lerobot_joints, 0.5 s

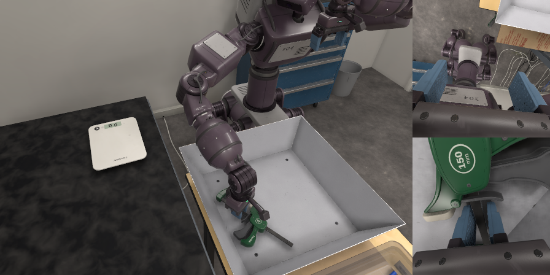R joints 85 77 -74 71 -85 69 -17, 750 -487 13, 0 2 -100, 50 -86 -1, 20. L joints 140 45 -64 117 -59 96 -72, 458 -39 406, 0 0 -100, 0 -100 0, 94. Torso joints 118. Camera 1223 -782 875, -68 25 -69, 35 94 0
{"right_j1.pos": 85.1, "right_j2.pos": 77.0, "right_j3.pos": -73.8, "right_j4.pos": 71.1, "right_j5.pos": -85.0, "right_j6.pos": 68.7, "right_j7.pos": -16.8, "right_grip.pos": 22, "left_j1.pos": 140.1, "left_j2.pos": 45.0, "left_j3.pos": -64.1, "left_j4.pos": 116.8, "left_j5.pos": -58.6, "left_j6.pos": 96.2, "left_j7.pos": -72.5, "left_grip.pos": 100, "t1.pos": 117.6}

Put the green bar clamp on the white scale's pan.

{"right_j1.pos": 86.3, "right_j2.pos": 78.5, "right_j3.pos": -73.3, "right_j4.pos": 72.8, "right_j5.pos": -84.8, "right_j6.pos": 70.4, "right_j7.pos": -16.2, "right_grip.pos": 0, "left_j1.pos": 140.2, "left_j2.pos": 45.0, "left_j3.pos": -64.1, "left_j4.pos": 116.9, "left_j5.pos": -58.5, "left_j6.pos": 96.2, "left_j7.pos": -72.4, "left_grip.pos": 100, "t1.pos": 117.7}
